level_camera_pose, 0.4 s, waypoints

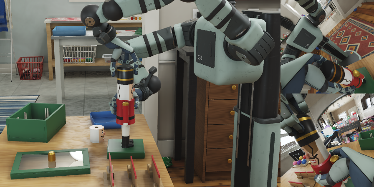R -46 373 1290, 5 25 -97, -100 -1 -6, 52, tips 13 8 104, 18 73 105, 3 74 105, -10 73 102. L -50 261 1291, 0 100 0, -88 0 -47, 62, tips 13 -2 104, 20 -77 105, 5 -76 105, -8 -34 56. Base. Camera 530, 0 25 97, 100 0 0
R489593573505525403400499494052t500500500i500500500m500500500r500500500 L487565573500600500412500453062t500500500i500500500m500500500r500500500 B500500500

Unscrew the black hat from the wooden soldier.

R489593573505525403400499494036t502532493i499480498m500487498r500495500 L488565573500600500412500453051t500493500i500506500m500507500r500500499
